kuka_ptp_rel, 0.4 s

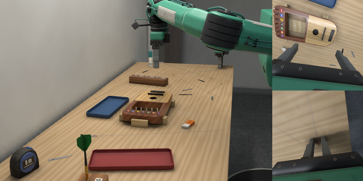R joints 109 107 -114 134 -98 90 40, 314 -479 12, -1 0 -100, -21 -98 0, 20. L joints 108 50 -93 105 104 -97 55, 556 257 189, 0 0 -100, 0 -100 0, 110. Torso joints 504. Base. Camera 340 1514 462, 23 -93 -29, -97 -23 -2

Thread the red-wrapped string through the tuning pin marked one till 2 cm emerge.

R: PTP_REL {A1 0.01, A2 0.43, A3 0.07, A4 0.11, A5 0.18, A6 -0.30, A7 -0.29}
R: GRIP(9.0)
